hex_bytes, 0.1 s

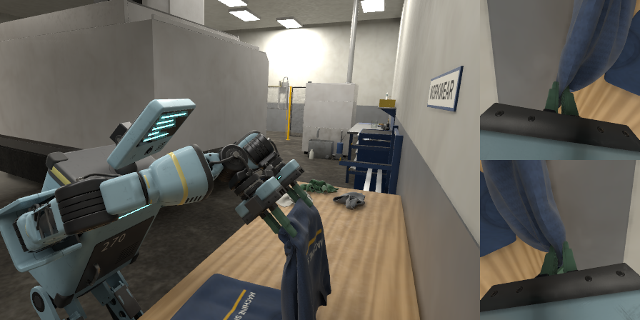R 115 301 639, 65 70 -30, 64 -72 -28, 11. L 194 296 822, 66 69 -29, -63 72 29, 7. Base. Camera 1449, 0 20 98, 100 -2 0

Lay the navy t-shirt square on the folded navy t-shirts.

7FF7A77EC81D81080AF1A7FC85E7EA800800800F64800800800
